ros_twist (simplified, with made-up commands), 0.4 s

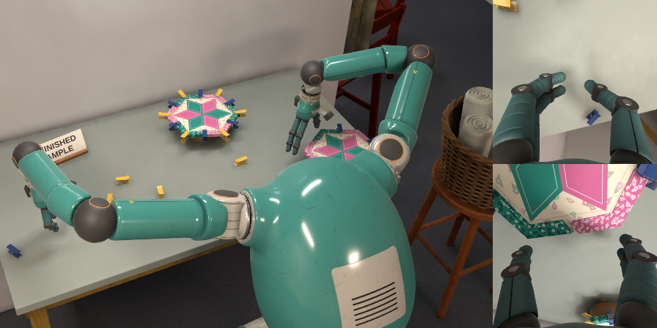R 423 -195 869, 0 -1 -100, -48 88 -1, 126, tips 0 -75 146, 12 74 147, -12 74 146. L 380 583 872, -1 -14 -99, -92 39 -5, 28, tips 0 23 146, 12 -22 147, -12 -22 146. Base. Camera -897 738 2182, 65 -36 -67, -45 -89 5

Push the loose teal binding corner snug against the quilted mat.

right_twist: {linear: {x: 0.000, y: 0.000, z: 0.000}, angular: {x: 0.00, y: 0.00, z: 0.00}}
right_gripper: {position: 0.126}
right_thumb: {thumb_x: 0.000, thumb_y: 0.000, thumb_z: 0.000}
right_index: {index_x: 0.000, index_y: 0.000, index_z: 0.000}
right_middle: {middle_x: 0.000, middle_y: 0.000, middle_z: 0.000}
left_twist: {linear: {x: 0.011, y: 0.242, z: -0.026}, angular: {x: 0.24, y: -0.02, z: -0.12}}
left_gripper: {position: 0.028}
left_thumb: {thumb_x: 0.000, thumb_y: 0.000, thumb_z: 0.000}
left_index: {index_x: 0.000, index_y: 0.000, index_z: 0.000}
left_middle: {middle_x: 0.000, middle_y: 0.000, middle_z: 0.000}
cmd_vel: {linear: {x: 0.000, y: 0.000}, angular: {z: 0.000}}
